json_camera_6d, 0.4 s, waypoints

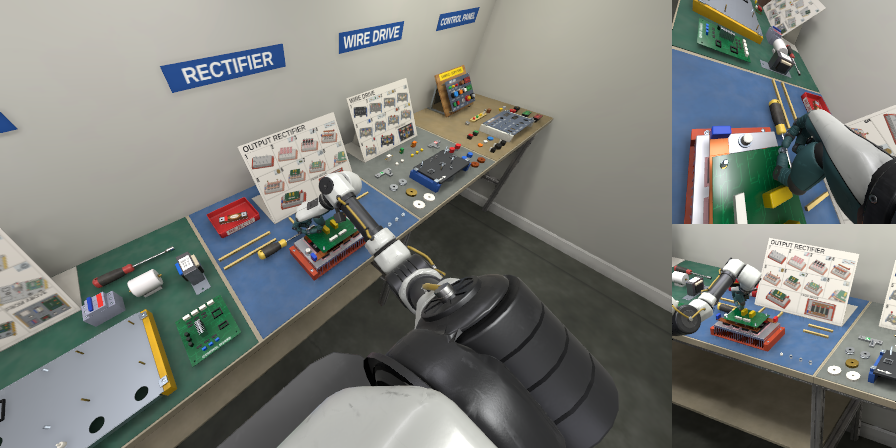R -92 30 802, -8 67 74, -100 -3 -9, 2, tips 18 33 107, 19 57 109, 6 44 74, -9 40 66, -21 39 60. Base. Head -40 48. Camera 699, 0 -67 -74
{"arm": {"position": [-0.092, 0.030, 0.802], "rotation": [0.036, 0.743, -0.669, -0.996, -0.030, -0.087], "gripper": 0.002, "thumb": [0.018, 0.033, 0.107], "index": [0.019, 0.057, 0.109], "middle": [0.006, 0.044, 0.074], "ring": [-0.009, 0.040, 0.066], "little": [-0.021, 0.039, 0.060]}, "base": [0.000, 0.000, 0.000], "head": [-0.696, 0.835]}

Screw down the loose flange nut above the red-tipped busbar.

{"arm": {"position": [-0.091, 0.030, 0.804], "rotation": [-0.246, 0.719, -0.650, -0.966, -0.238, 0.103], "gripper": 0.000, "thumb": [0.019, 0.039, 0.104], "index": [0.020, 0.052, 0.105], "middle": [0.006, 0.044, 0.070], "ring": [-0.009, 0.040, 0.062], "little": [-0.020, 0.039, 0.056]}, "base": [0.000, 0.000, 0.000], "head": [-0.697, 0.835]}
